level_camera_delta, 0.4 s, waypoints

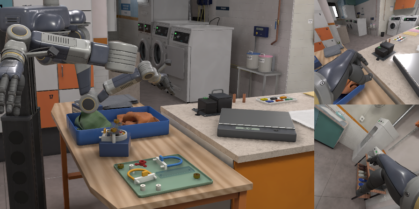R -362 274 970, 0 94 -34, 13 -34 -93, 96, tips 15 -12 123, 21 106 124, 4 106 125, -13 107 122, -28 104 102. L 81 448 1961, 58 79 20, 3 23 -97, 18, tips 15 -24 124, 15 -70 125, 6 -44 74, -10 -40 66, -22 -39 60. Base. Camera 699, 0 26 97, 100 -1 0

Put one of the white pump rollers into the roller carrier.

R500500500 L466511352486524509501t500499500i500500500m500500500r500500500l500500500 B500500500
